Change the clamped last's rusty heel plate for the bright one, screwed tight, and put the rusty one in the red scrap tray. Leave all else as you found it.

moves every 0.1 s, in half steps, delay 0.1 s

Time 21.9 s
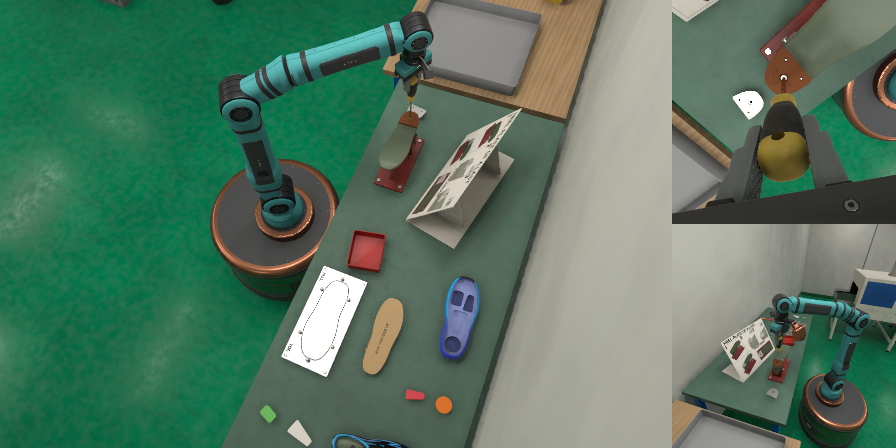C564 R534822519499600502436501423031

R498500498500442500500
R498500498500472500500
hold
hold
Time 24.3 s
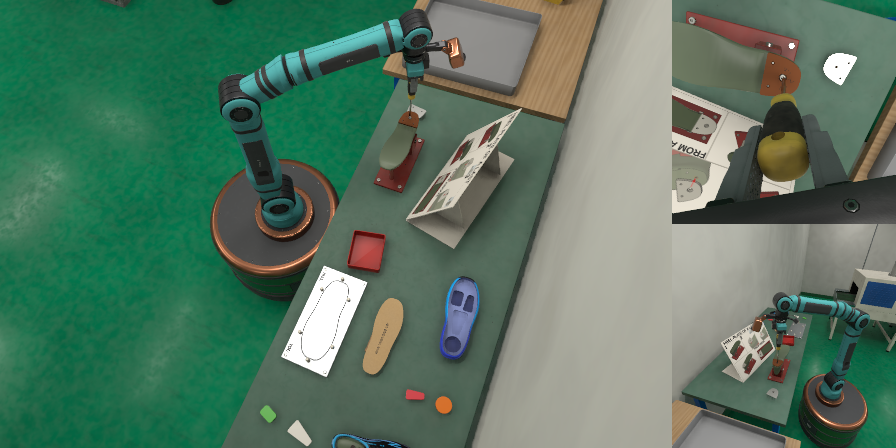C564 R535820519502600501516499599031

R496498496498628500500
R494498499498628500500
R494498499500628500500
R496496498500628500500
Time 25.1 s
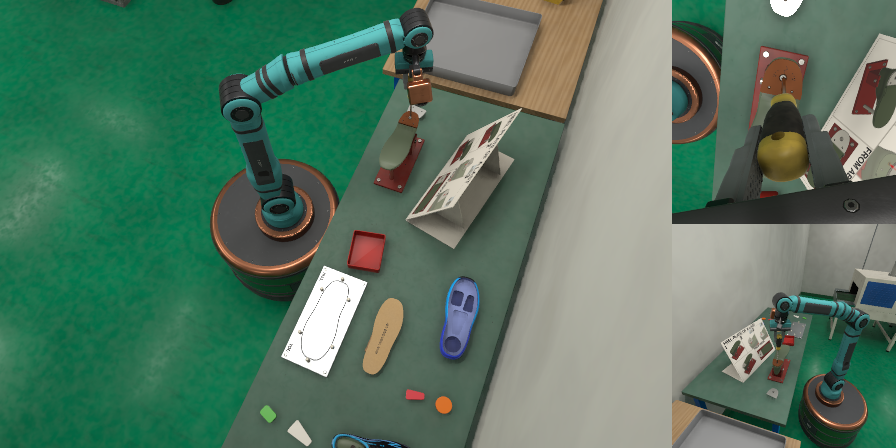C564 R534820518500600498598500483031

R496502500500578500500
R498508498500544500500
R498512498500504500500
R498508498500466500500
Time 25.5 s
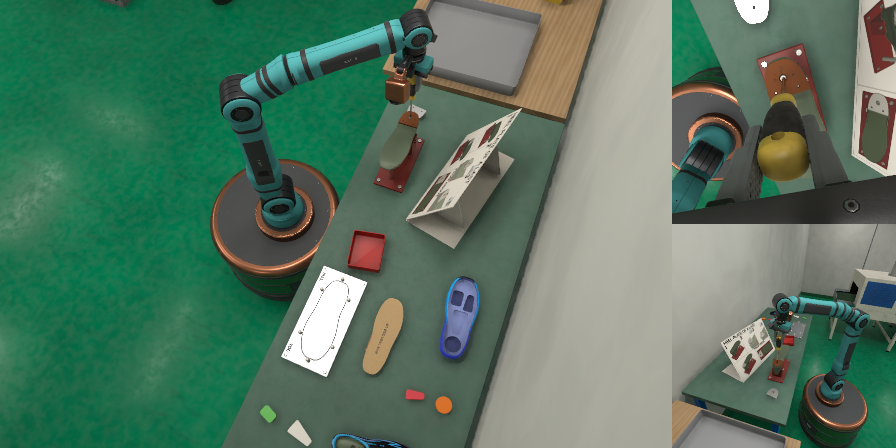C564 R534822518500600498587500451031

R498504498500430500500
R500502498500402500500
R500502498500382500500
R500502500500374500500
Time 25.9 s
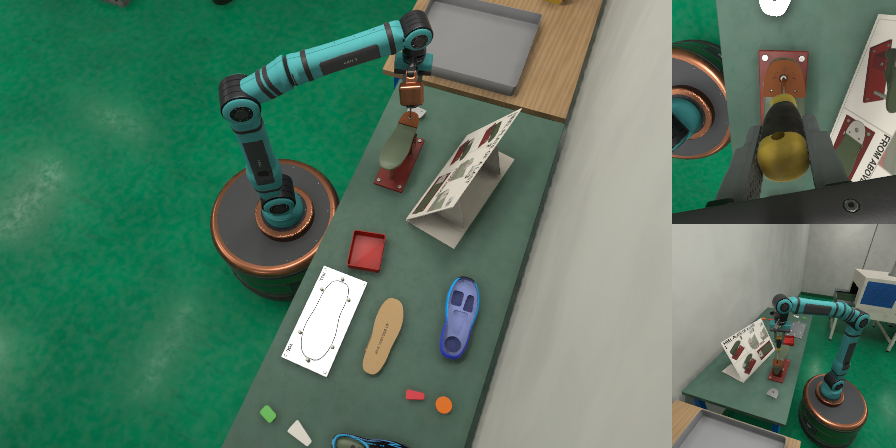C564 R534822518500600498600500502031

R500502500500370500500
R500502500500370500500
R500502500500370500500
R498502500500370500500
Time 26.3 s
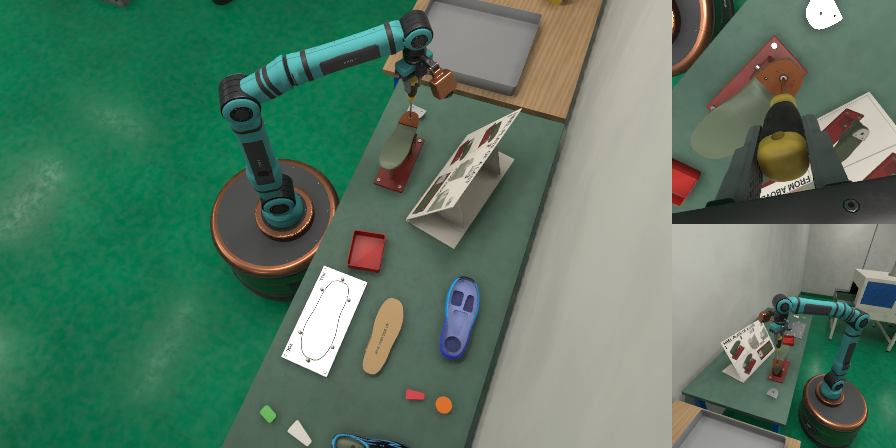C564 R535822518501600499568500573031

R498502502502370500500
R498502502502370500500
R498502502502370500500
R498502502500370500500
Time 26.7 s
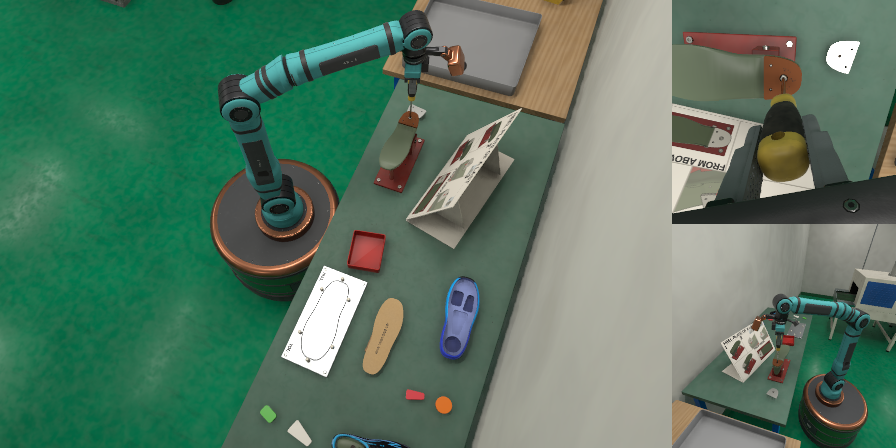C564 R535822519502600500495500600031

R496500502500370500500
R496500502500370500500
R496502500502370500500
R496502500502370500500
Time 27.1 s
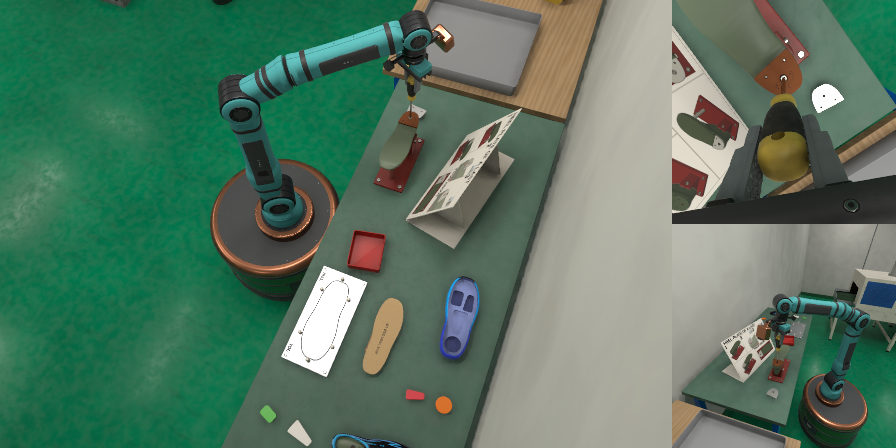C564 R535822519502600501425501566031

R496502500500368502500
R496502500500366502500
R496500500500366502500
R494500499500364500500
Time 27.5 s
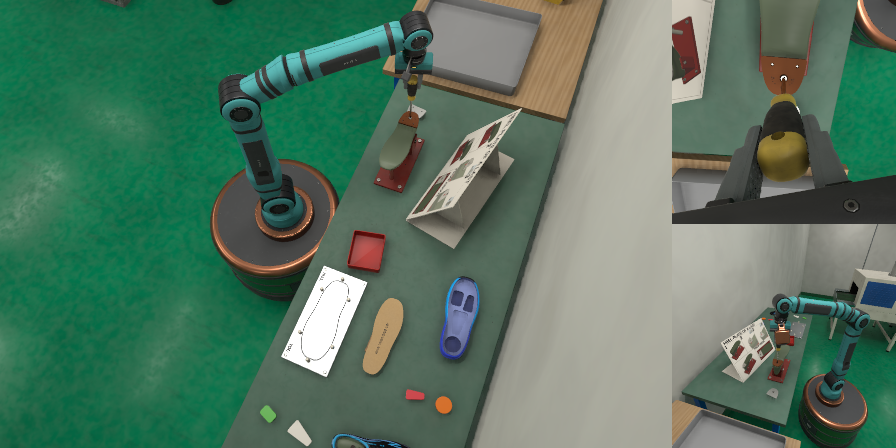C564 R534822519500600502401501490031

R494502499500364500500
R494502499500364500500
R496502498500378502500
R498502498500398502500
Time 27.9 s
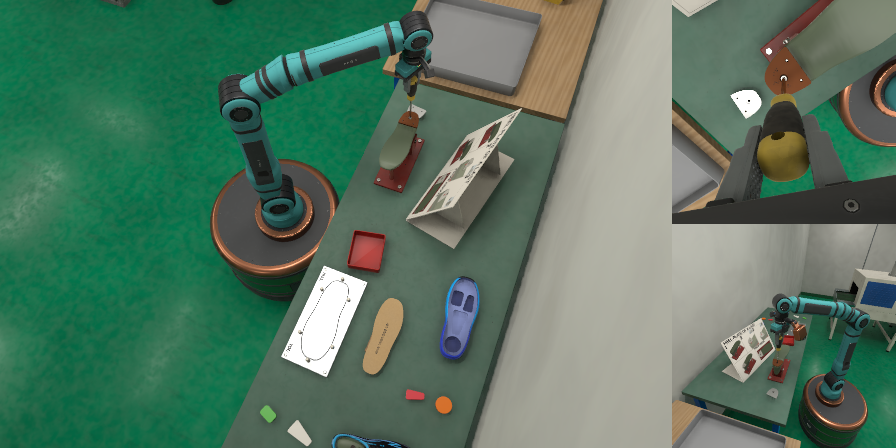C564 R534822519499600502440501420031

R498502498500432500500
hold
R496502498500488500500
hold
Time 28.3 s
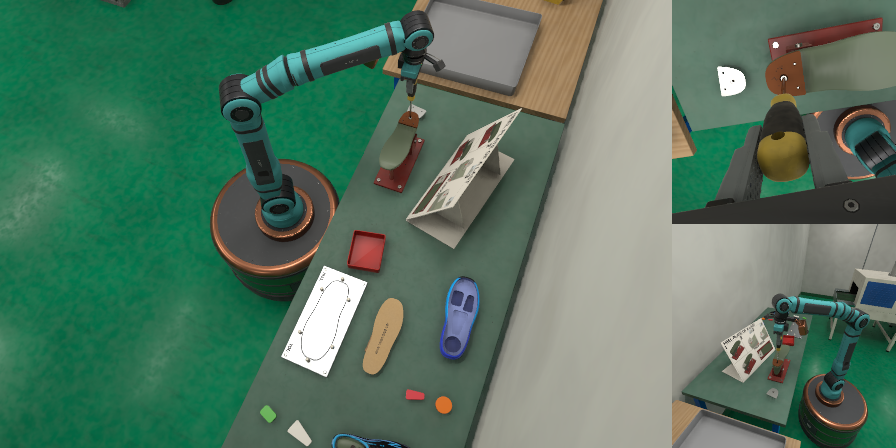C564 R534822519499600501466501406031

hold
R498492500
R498486500500504500500
R498484500500526500500
R496488500500556500500
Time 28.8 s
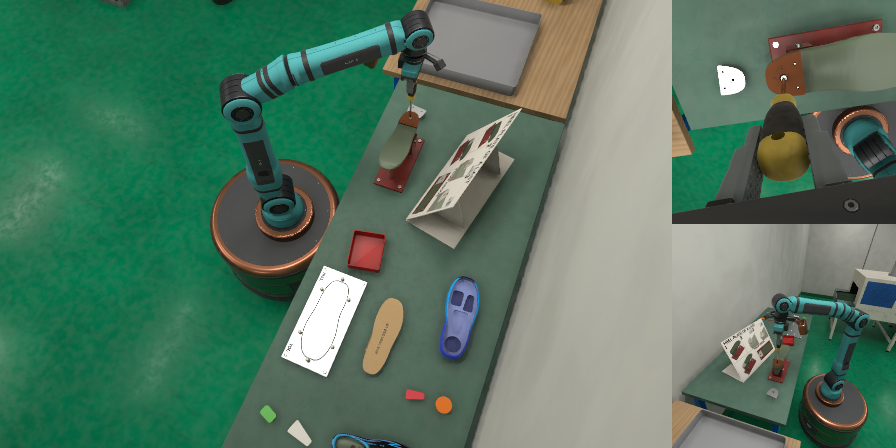C564 R534821519498600501464500407031

R498494500500590500500
R500496500500614500500
R500496500500628500500
R500496500502634500500
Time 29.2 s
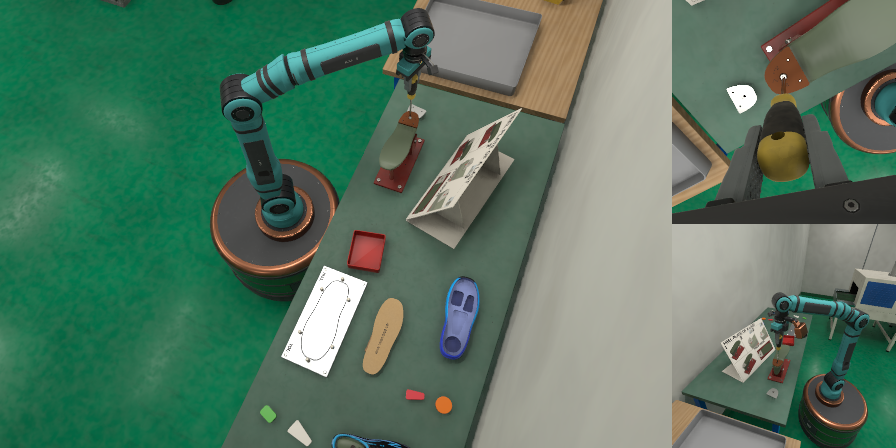C564 R534820519499600501420500440031

R500496498502634500500
R500498498500634498500
R500498498500634498500
R500498498500632498500
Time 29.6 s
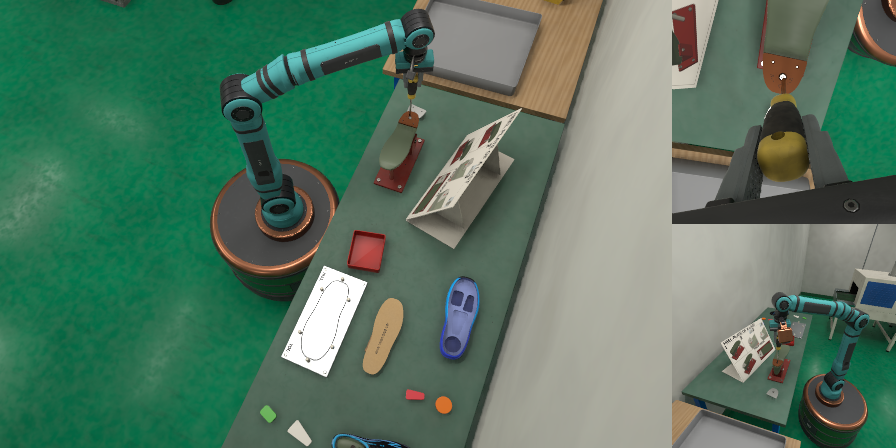C564 R535820519500600502402500519031

R498496496500630500500
R498496496500628500500
R498496496500628500500
R498498496500630500500
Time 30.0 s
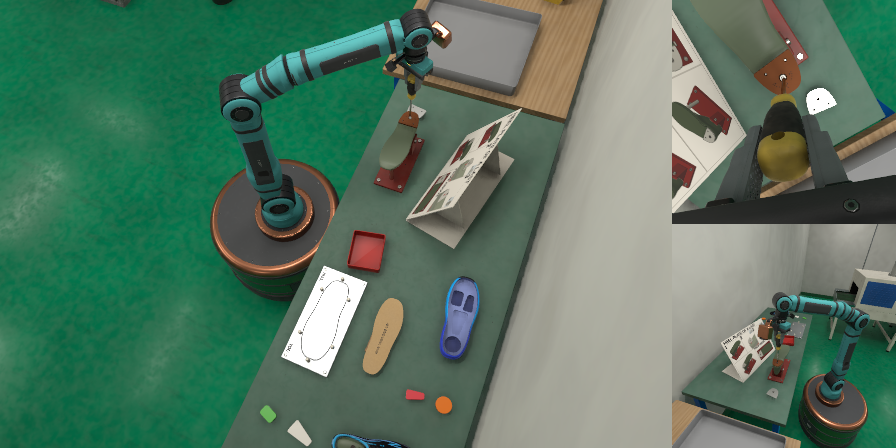C564 R535820519501600502447499584031

R498498496500632500500
R498498496500632500500
R496496496498630500500
R496496498498630500500
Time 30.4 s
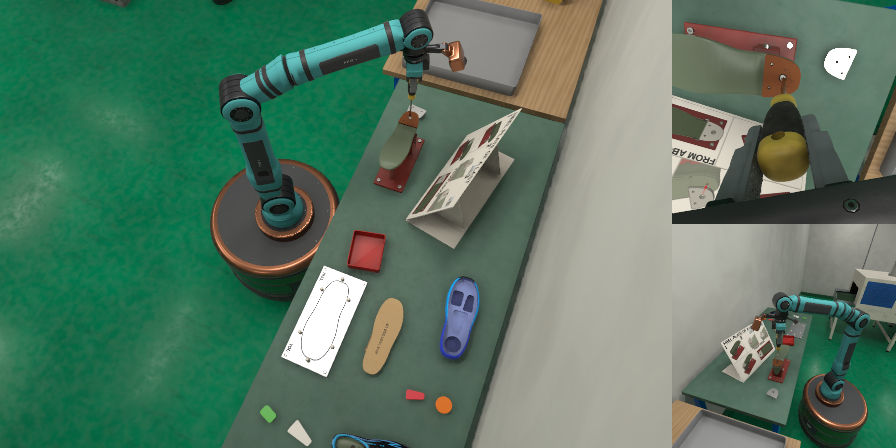C564 R535820518502600501525499597031

R496496498498628500500
R496498498500628500500
R494498499500628500500
R494498499500630500500
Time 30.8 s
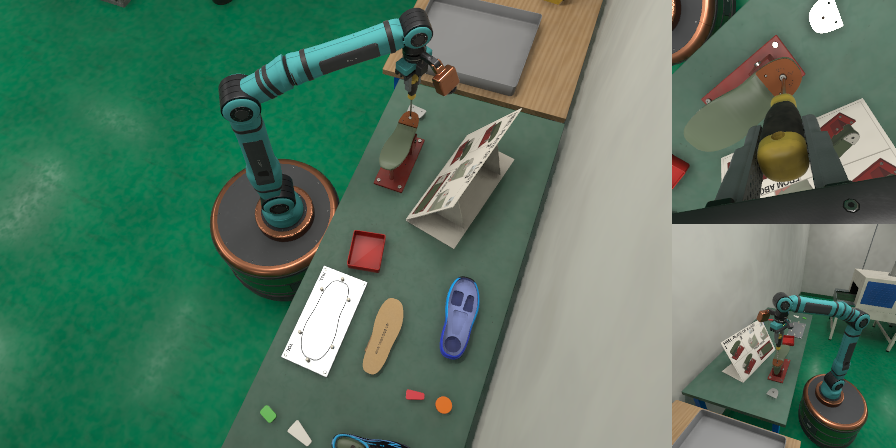C564 R535820518502600499587499549031

R494496499500630502500
R496496498500620502500
R496498500500604502500
R496502500500576500500
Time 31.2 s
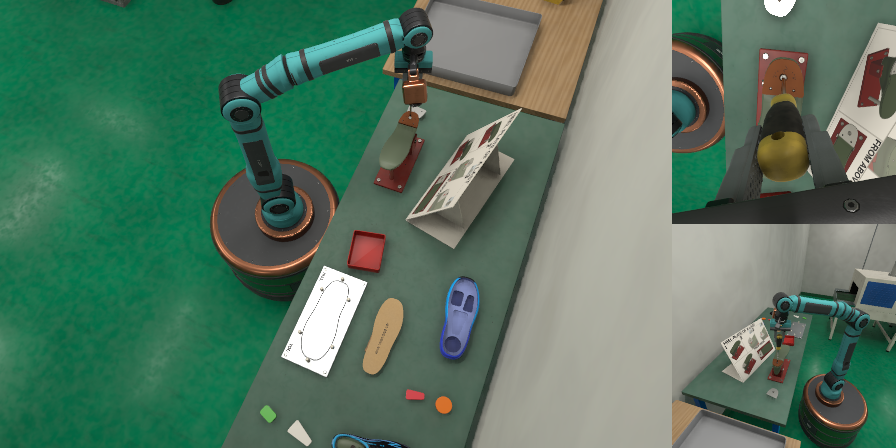C564 R534820518500600498597500474031

R496510500500542500500
R498512498500504500500
R498508498500466500500
R500502498500432500500
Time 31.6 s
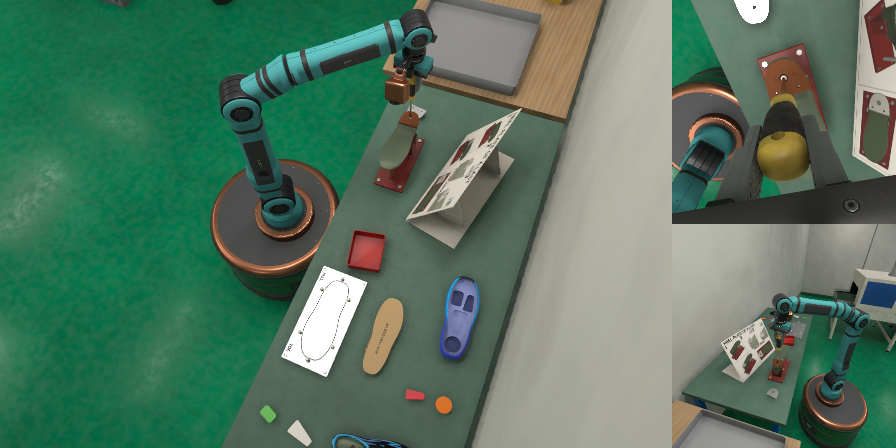C564 R534822518499600499589500454031

R500502498500402500500
R500502500500382500500
R500502500500372500500
R500502500500370498500
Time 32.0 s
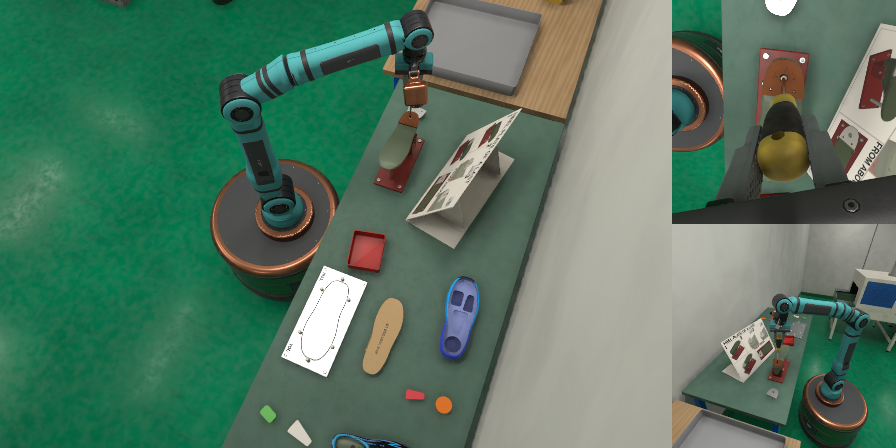C564 R534822518500600498599500512031

R500502500502370500500
R500502500502370500500
R500502500502370500500
R498502502502370498500
